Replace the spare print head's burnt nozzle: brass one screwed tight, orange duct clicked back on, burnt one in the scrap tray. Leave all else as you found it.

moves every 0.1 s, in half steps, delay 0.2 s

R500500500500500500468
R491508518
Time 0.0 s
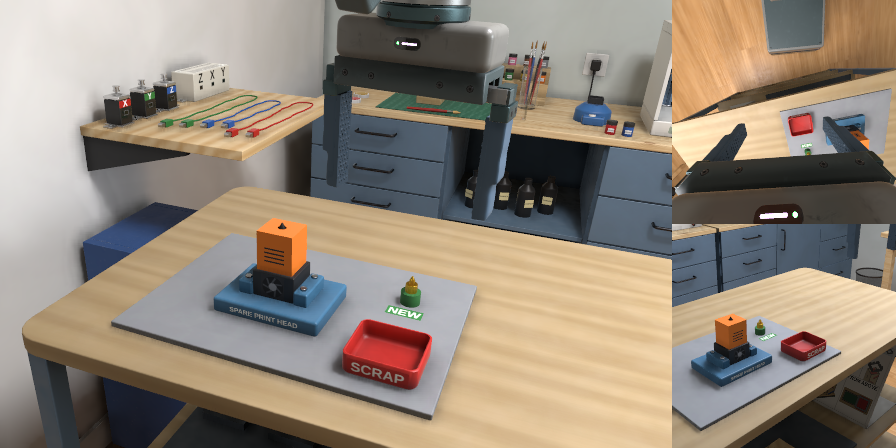C524 R518535358501600500412501548110e458460296

R478522548499498502500
R466534576499496502500
R458542590500494500500
R455544593502494501500
R454544595502494501500
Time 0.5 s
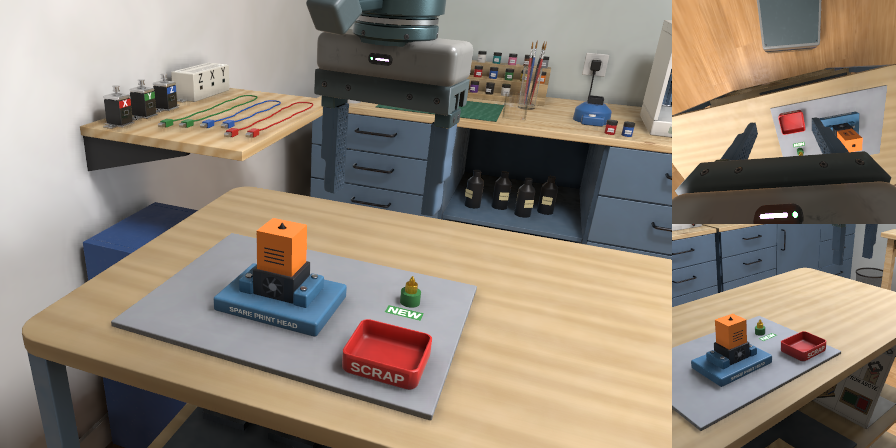C524 R513540369500600499412500547078e460461301

R456546598500494500500
R456546598500494500500
R454546597500494500500
R456544596502494501500
R456544598502494501500
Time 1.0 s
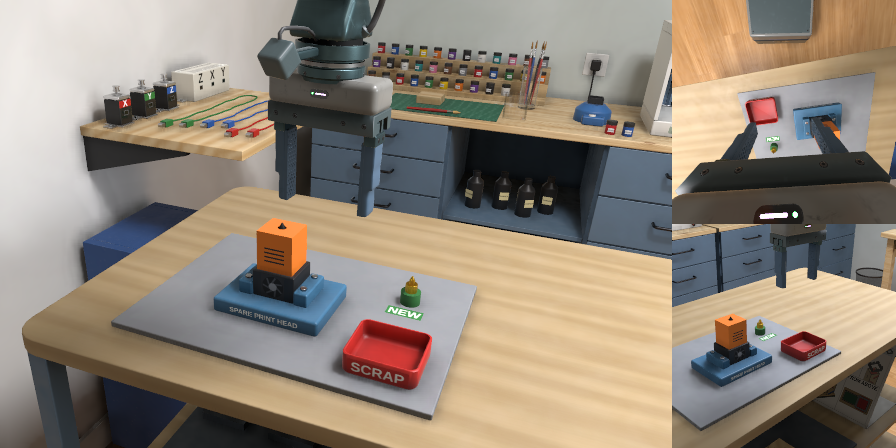C524 R502552395500600500409500542078e466466317

R456546598502494501500
R458542588
R464536575500496500500
R478522550
R490510522
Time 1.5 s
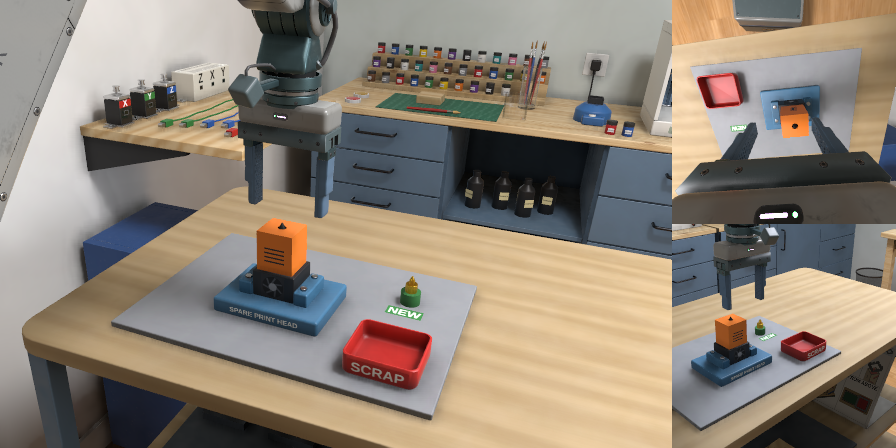C524 R490563419500600500407500538078e468477337

hold
hold
R502504501
R504526501
R506548502
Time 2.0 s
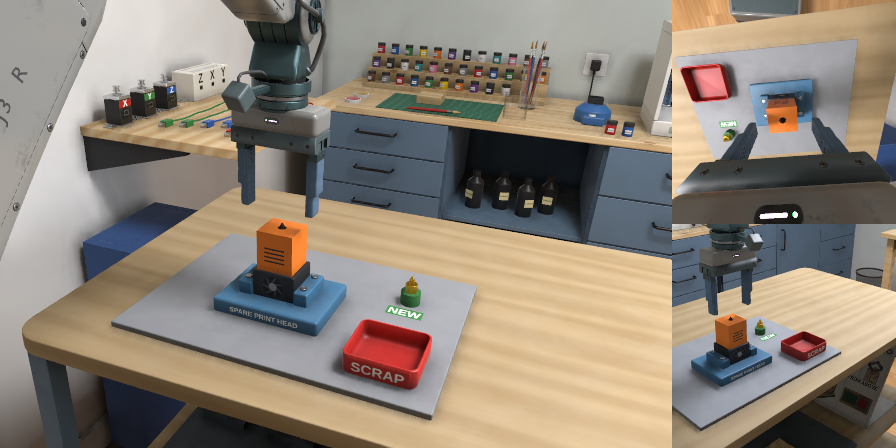C524 R488565424500600500407500537078e468481343

R504560501
R502556501
R500534500
hold
hold
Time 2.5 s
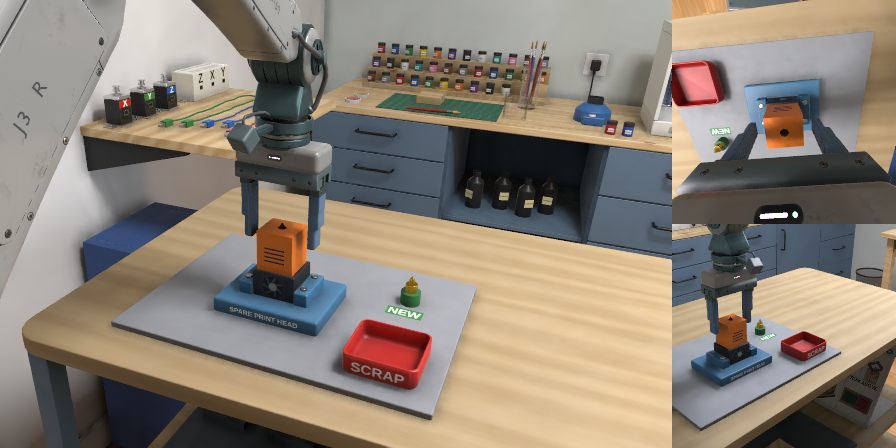C524 R489577424500600500407500536078e469484346

R501498498500500500464
hold
hold
hold
hold
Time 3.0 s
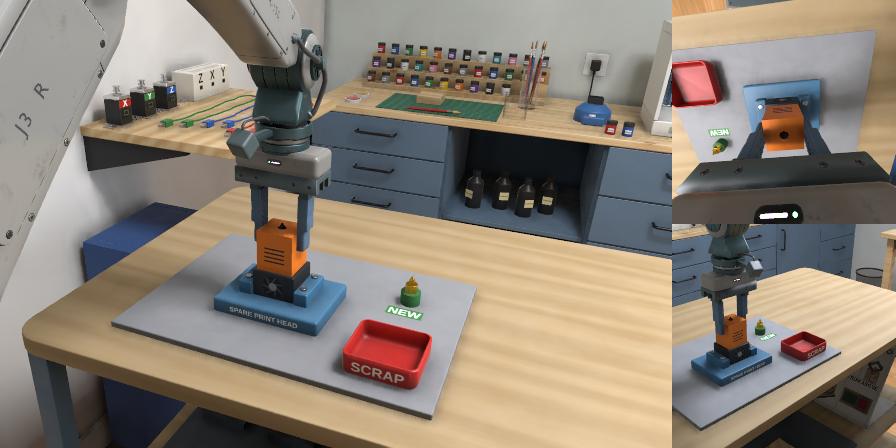C524 R489578424500600500407500536049e469485346

hold
R500490500500500500504
R500480500
R500466500
R500452500
R500454500500500500500
R500448500
R500442500
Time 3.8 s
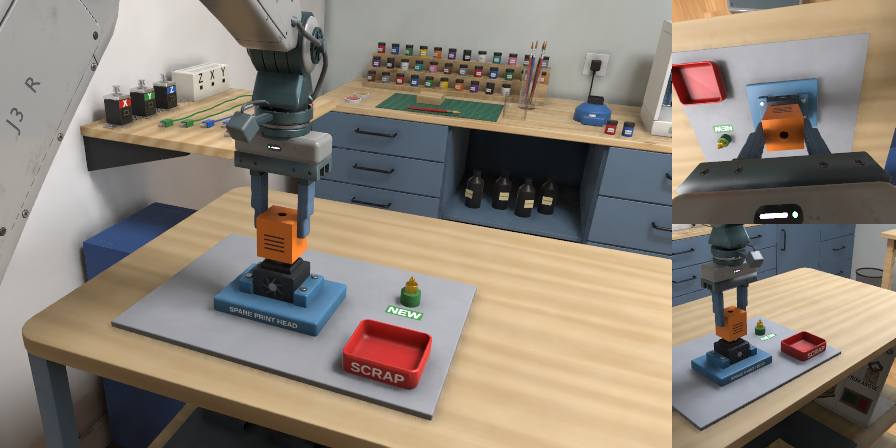C524 R489572424500600500407500537049e469483345

R500448500
R500470500
R500488500
hold
hold
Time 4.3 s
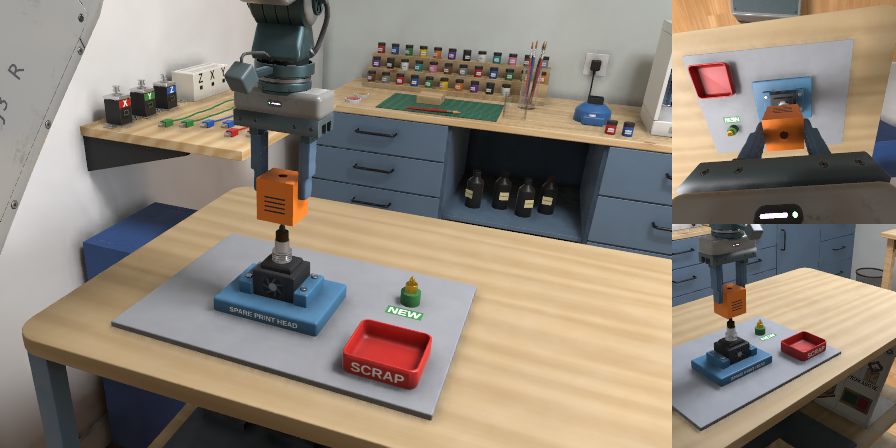C524 R489560424500600500407500537049e468480342

R488500468
R476502437
R468506416
R468520416
R475546433
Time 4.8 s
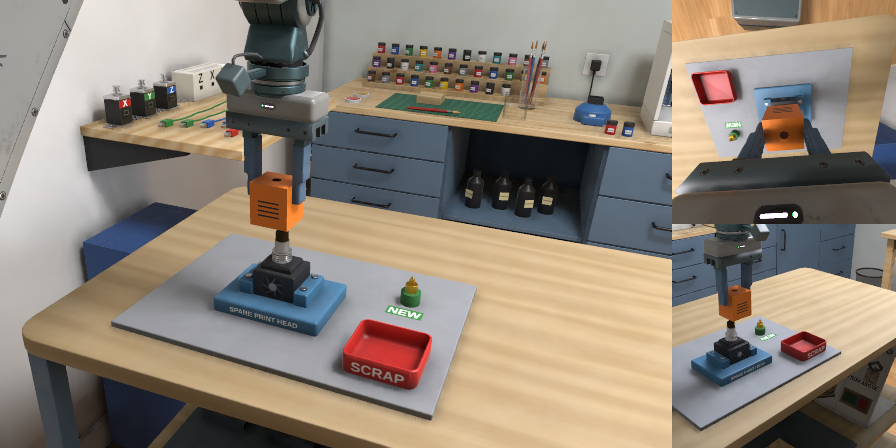C524 R487560418500600500407500537049e466476337

R484570454
R491592479
R496602493
R498594499501500498500
R500578500
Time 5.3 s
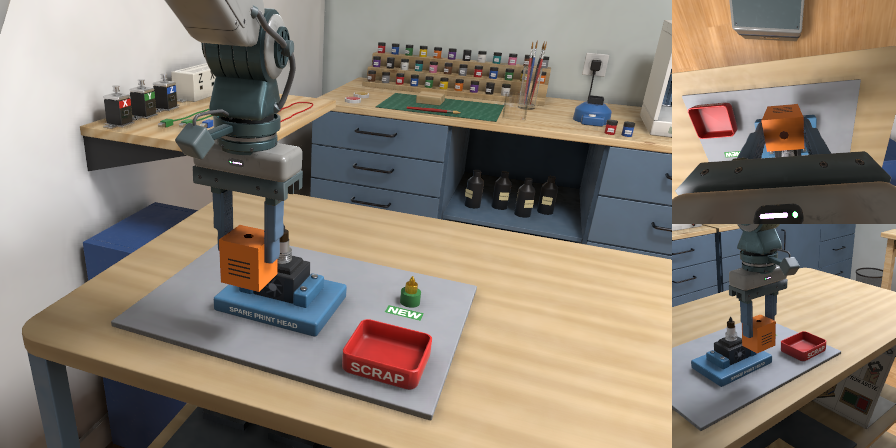C524 R481574403500600500407500537049e463472330

R501554498
R500532500
R500514500
R500504500500500500529
hold
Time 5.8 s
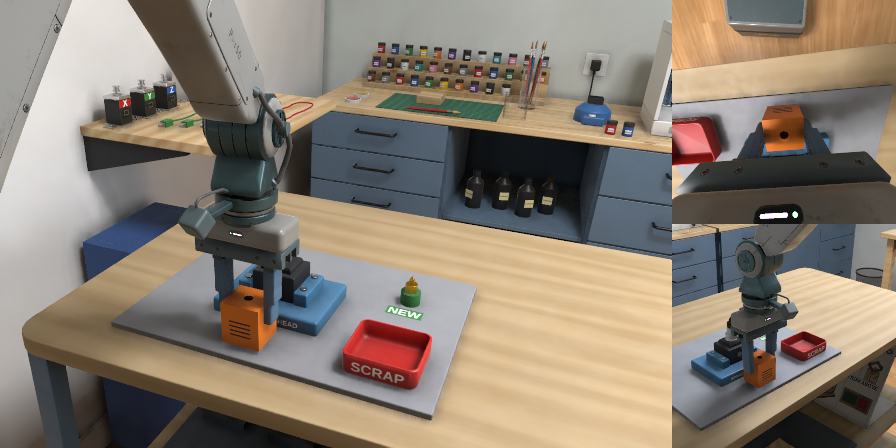C524 R481592403500600500407500536049e466477338

hold
hold
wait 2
R500468500
R500438500500506500500
R500432500500532500500
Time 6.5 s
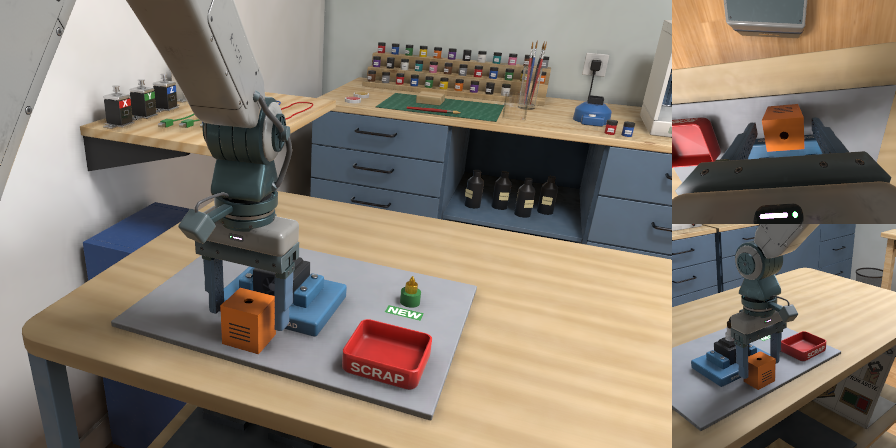C524 R481593403500600500407500536078e466477338

R500446500500562500500
R501454502500588500500
R500456500500602500500
R501456502500608500500
R504458509500610500460
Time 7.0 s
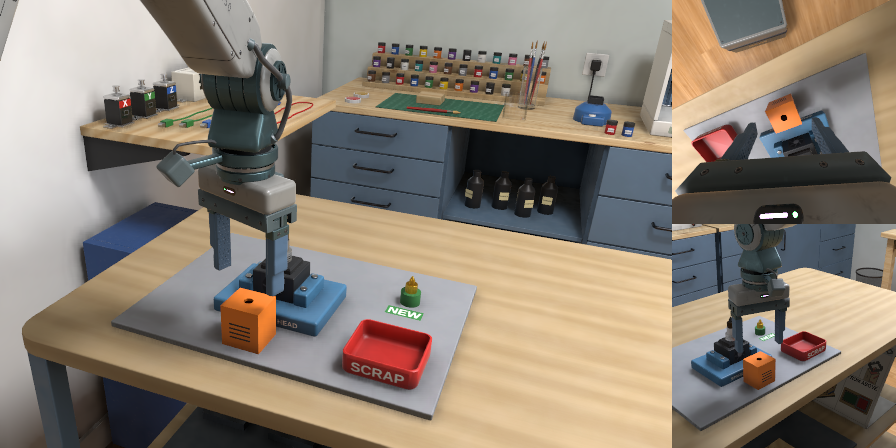C524 R481578403500600500428500570078e461472332

R507464519500610500460
R511470526500610500470
R514480533499610502500
R514490537499612502500
R516498540500612500500
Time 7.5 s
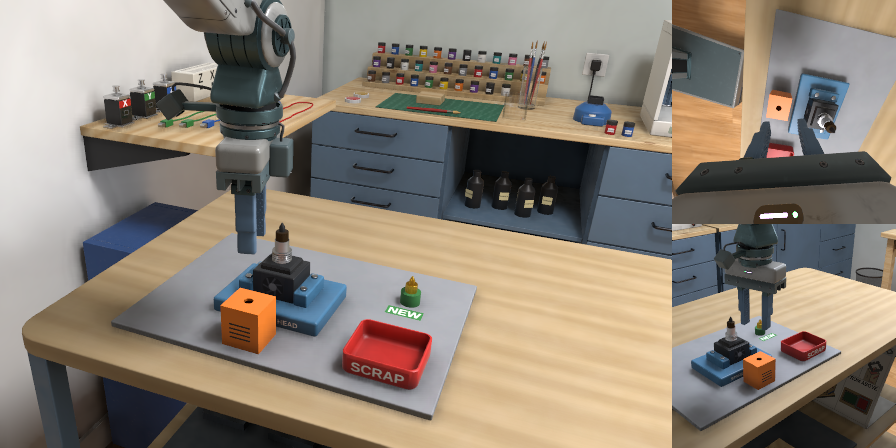C524 R482568406501600501519499598034e455472332

R518502540498610499500
R518504540500610500500
R517506542501610498500
R516504540501610498500
R514504537500604500500
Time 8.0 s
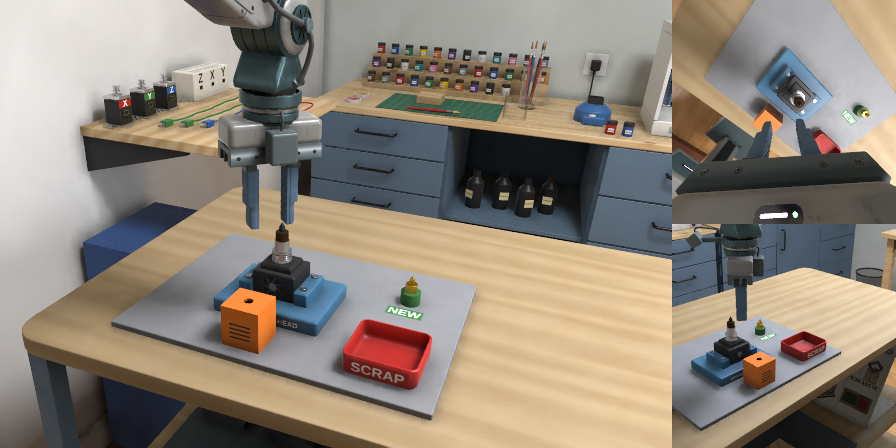C524 R486567417500600500593500536034e452478342

R510502524500566500500
hold
R500498500
R500500500500500500500
hold
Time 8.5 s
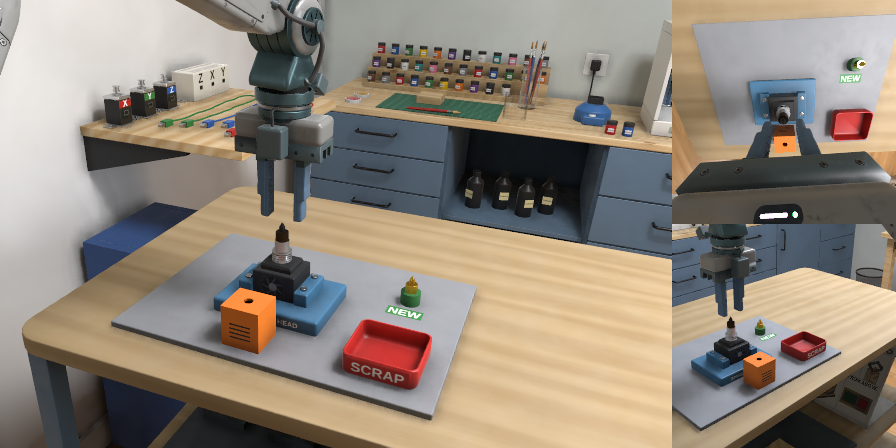C524 R489568424500600500595500468034e449485350

hold
R500528500500504500492
R499554502500508500500
R499546502
hold
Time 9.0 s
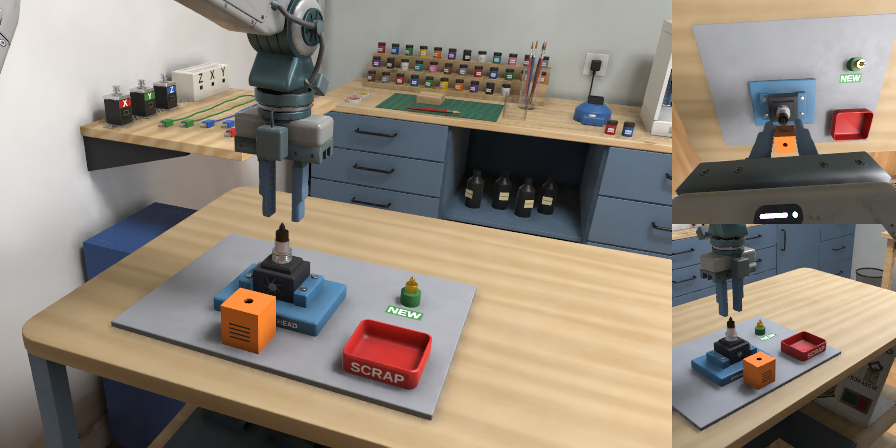C524 R489569424500600500594500467026e449485351

hold
R500500500500500500474
hold
hold
hold
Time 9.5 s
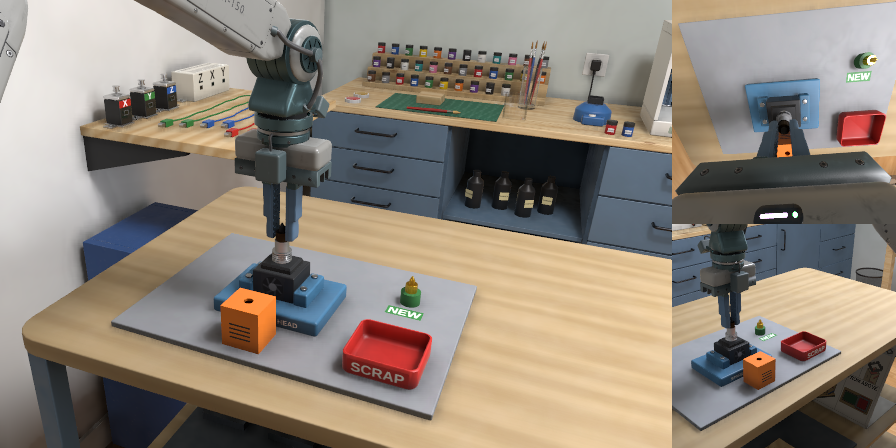C524 R489575424500600500593500464016e449487353

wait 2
R500500500500452500500
R500500500502402501500
R500500500502380501500
R500500500500378500500
R500500500500378500500
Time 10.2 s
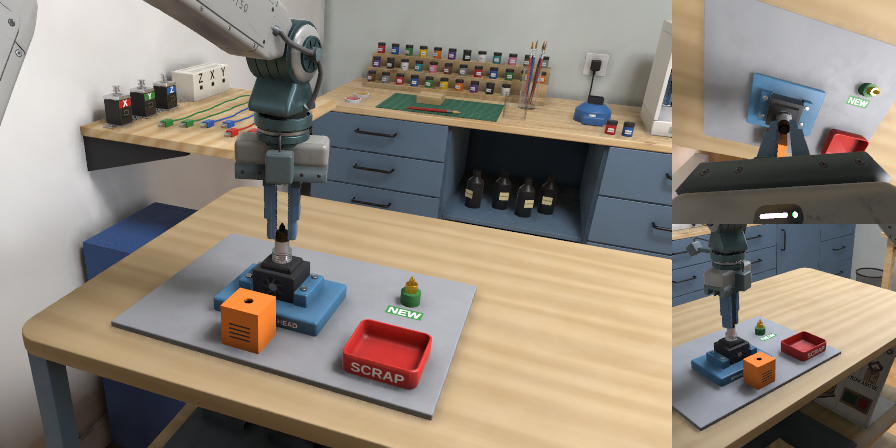C524 R489575424500600500600500508015e451486352

R502500501502378501500
R502500501500378500500
R502500501500378500500
R502500501502378501500
R502500501502378501500
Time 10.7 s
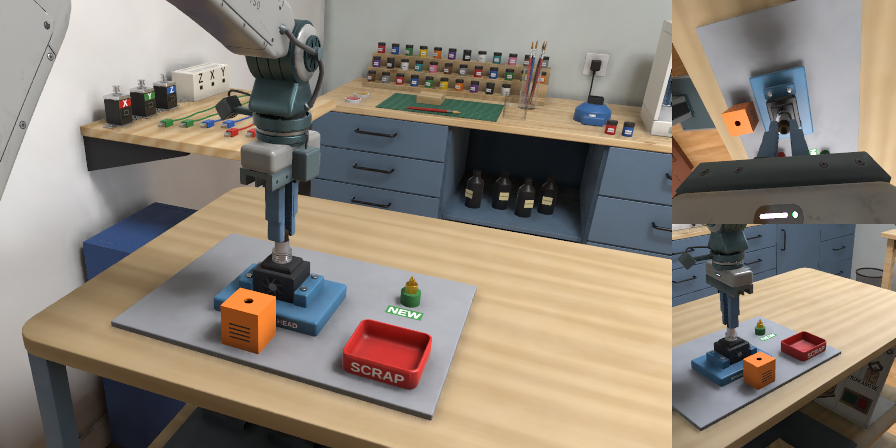C524 R489575424500600500537500593015e459484349

R502500501500380500500
R502500501500380500500
R501500502502378501500
R501500502502378501500
R501500502502378501500e538504490
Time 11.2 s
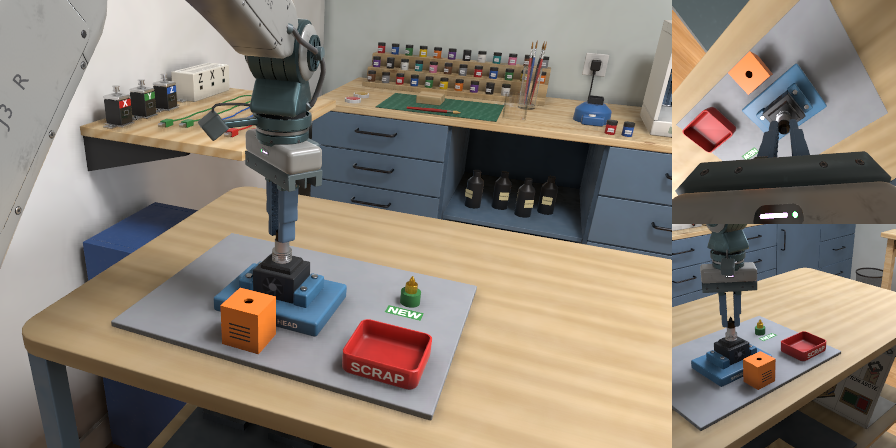C524 R489575424500600500435500576015e466484346

R501500502502378501500
R501500502502378501500
R501500502502378501500
R501500502501378502500
R499500502501378502500
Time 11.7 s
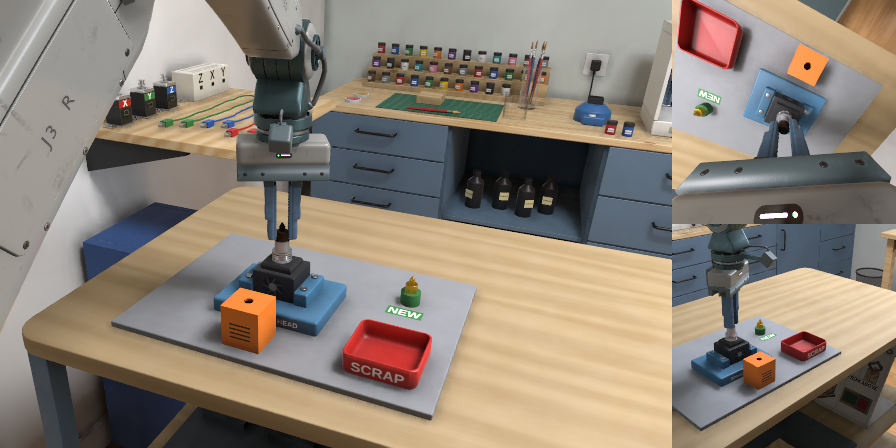C524 R489575424501600500403501475015e475484344

R499500502502378501500
R499500502502378501500
R499500502502380501500
R500500500502380501500
R500500500502378501500
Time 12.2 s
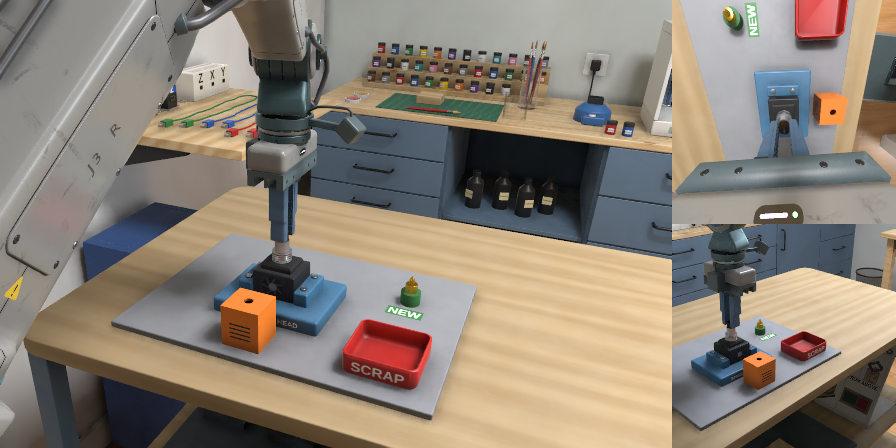C524 R489575424500600500479500402015e483487342

R500500500502378501500
R500500500504378501500
R500500500503378503500
R500498500501378502500
R501498498501386502500
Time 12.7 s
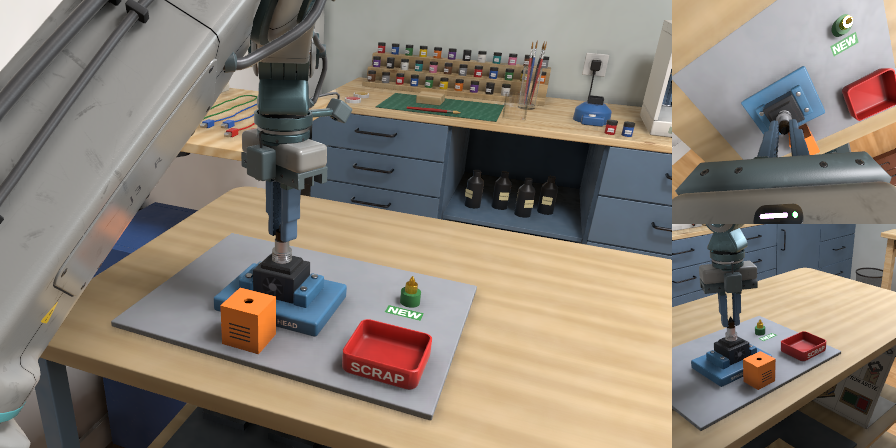C524 R489575424501600500577499437015e491491341

R501498498501428502500
R501498498501472502511
hold
hold
hold
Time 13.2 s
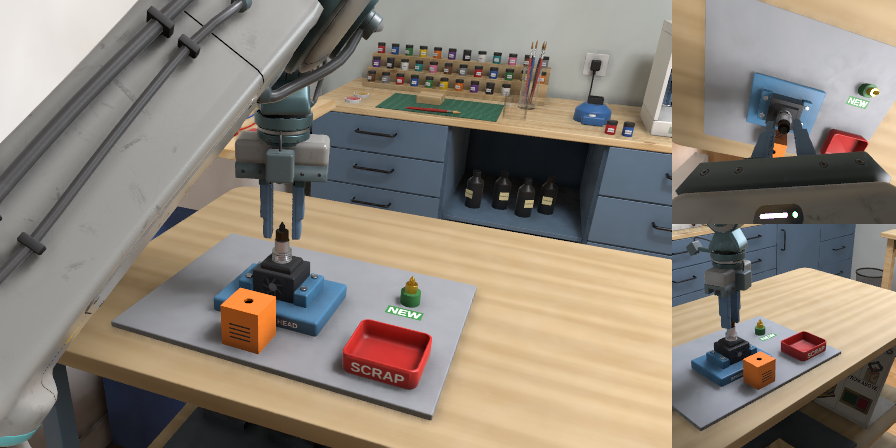C524 R489575424500600500600500498026e497494340

hold
hold
R500500500500548500500
R500502500498596499500
R498500501498616499500
R499500502498618499500e474484505
